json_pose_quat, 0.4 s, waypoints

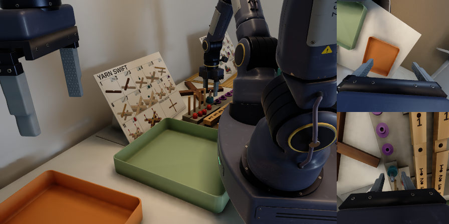R 185 -563 85, 0 1 -100, -75 66 0, 47. L 419 324 404, 0 0 -100, 0 100 0, 110. Base. Camera 226 628 540, 12 -90 -42, -99 -12 -3
{"right": {"position": [0.185, -0.563, 0.085], "rotation": [0.002, -0.414, 0.910, 0.003], "gripper": 0.047}, "left": {"position": [0.419, 0.324, 0.404], "rotation": [0.001, 0.000, -1.000, 0.000], "gripper": 0.110}, "base": [0.000, 0.000, 0.000]}

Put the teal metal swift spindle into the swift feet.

{"right": {"position": [0.186, -0.564, 0.053], "rotation": [0.002, -0.414, 0.910, 0.002]}, "left": {"position": [0.419, 0.323, 0.405], "rotation": [0.000, 0.000, -1.000, 0.000]}}
